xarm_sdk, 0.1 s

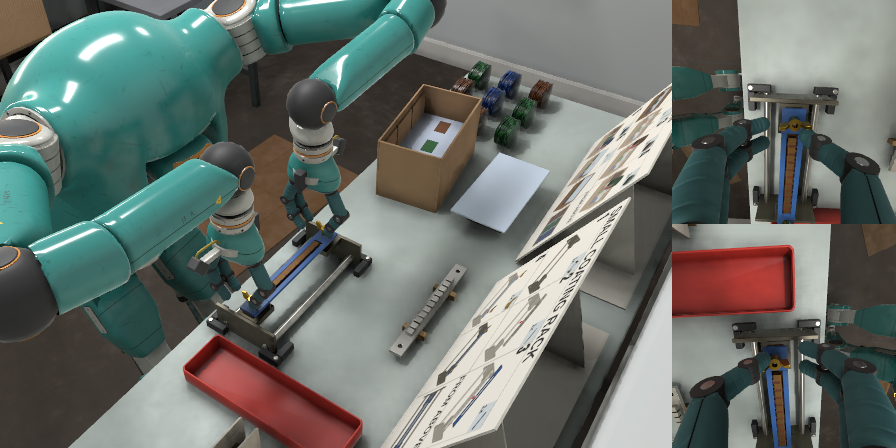R 360 -122 88, 0 -1 -100, -100 1 0, 30, tips 0 -24 145, 12 24 147, -12 24 147. L 361 67 89, -1 1 -100, 100 -2 -1, 32, tips 0 25 146, 12 -23 147, -12 -23 147. Base. Camera 867 -608 858, -42 61 -68, 83 56 -1
right.set_servo_cartesian([360.0, -122.4, 87.6, 179.8, -0.9, -90.6])
right.set_gripper_position(205)
right.move_thumb(0.0, -23.6, 145.4)
right.move_index(11.5, 23.9, 146.7)
right.move_middle(-11.5, 23.9, 146.7)
left.set_servo_cartesian([361.5, 67.1, 88.9, -179.6, -0.5, 89.1])
left.set_gripper_position(213)
left.move_thumb(0.0, 25.3, 145.5)
left.move_index(11.5, -23.4, 146.5)
left.move_middle(-11.5, -23.4, 146.5)
base.move(0.0, 0.0, 0.0)

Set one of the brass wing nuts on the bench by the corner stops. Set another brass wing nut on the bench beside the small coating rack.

right.set_servo_cartesian([358.8, -104.5, 88.4, 180.0, -1.0, -90.6])
right.set_gripper_position(210)
right.move_thumb(0.0, -24.5, 145.6)
right.move_index(11.5, 24.3, 146.8)
right.move_middle(-11.5, 24.3, 146.8)
left.set_servo_cartesian([360.0, 84.9, 88.9, -179.8, -0.4, 89.1])
left.set_gripper_position(215)
left.move_thumb(0.0, 25.0, 145.2)
left.move_index(11.5, -23.7, 146.6)
left.move_middle(-11.5, -23.7, 146.6)
base.move(0.0, 0.1, 0.0)
